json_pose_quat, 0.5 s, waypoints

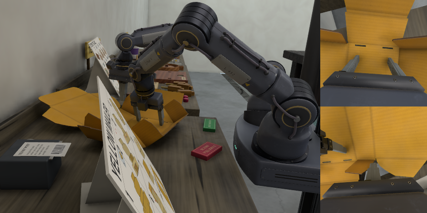R 630 -100 72, 2 -1 -100, 97 -22 3, 0. L 497 -19 18, -8 -37 -93, -98 22 0, 85. Base. Camera 284 1014 394, 16 -94 -29, -98 -18 5
{"right": {"position": [0.630, -0.100, 0.072], "rotation": [0.010, 0.783, 0.622, 0.008], "gripper": 0.000}, "left": {"position": [0.497, -0.019, 0.018], "rotation": [0.149, 0.614, -0.766, 0.119], "gripper": 0.085}, "base": [0.000, 0.000, 0.000]}

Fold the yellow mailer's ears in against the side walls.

{"right": {"position": [0.564, -0.080, 0.094], "rotation": [0.048, 0.780, 0.623, 0.037]}, "left": {"position": [0.497, -0.018, 0.011], "rotation": [0.148, 0.612, -0.768, 0.119]}}
